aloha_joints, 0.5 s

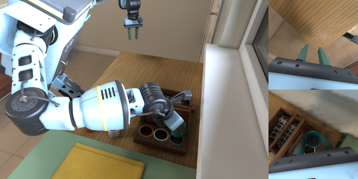R joints 90 67 -61 89 87 -56 -16, 616 -411 104, 50 30 -81, 53 -85 1, 51. L joints 127 68 -98 130 91 -87 -8, 396 292 131, -1 -1 -100, -94 -35 1, 35. Torso joints 361. Base. Camera 497 -852 605, -7 78 -62, 100 8 0
[2.220, 1.184, -1.714, 2.261, 1.594, -1.510, -0.142, 0.32, 1.572, 1.168, -1.062, 1.557, 1.522, -0.979, -0.274, 0.46, 0.361, 0.000, 0.000, 0.000]

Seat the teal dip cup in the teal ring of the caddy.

[2.220, 1.184, -1.714, 2.261, 1.594, -1.510, -0.142, 0.32, 1.546, 1.155, -1.069, 1.544, 1.501, -0.949, -0.279, 0.37, 0.361, 0.000, 0.000, 0.000]
